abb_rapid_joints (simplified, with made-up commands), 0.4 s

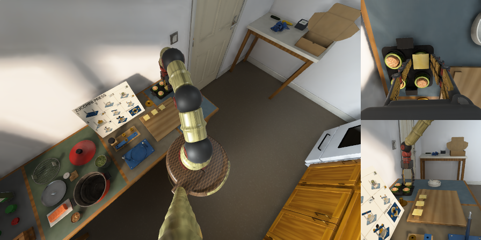R joints 32 52 26 56 0 46 -117, 655 -392 55, 0 0 -100, -100 9 0, 59. Torso joints 375. Base. Camera 21 139 986, 28 -33 -90, -75 -66 0
MoveAbsJ [32.2,51.6,26.0,56.2,0.0,45.7,-117.2], v10, fine, tool0;
g_MoveTo 58.7;
Set_torso [375.4];
Set_base [0.0,0.0,0.0];

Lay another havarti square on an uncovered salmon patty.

MoveAbsJ [32.1,49.7,26.3,57.6,0.0,45.9,-117.1], v40, fine, tool0;
Set_base [-0.1,0.0,0.0];
